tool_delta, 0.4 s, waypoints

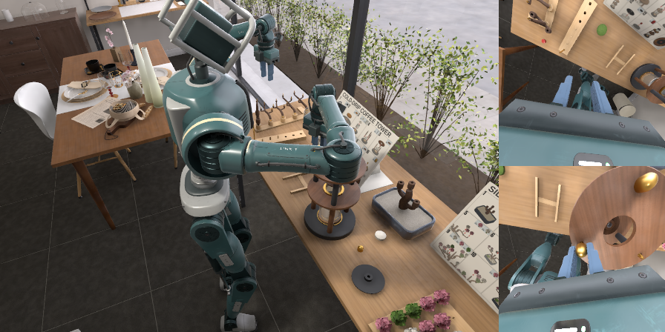R 192 718 898, 0 100 0, 71 0 -71, 20. L 32 623 1283, 0 100 1, 57 1 -82, 36. Base. Camera 1053, -4 66 75, 100 7 0

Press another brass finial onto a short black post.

R500500510500500500490 L500500500 B500500500
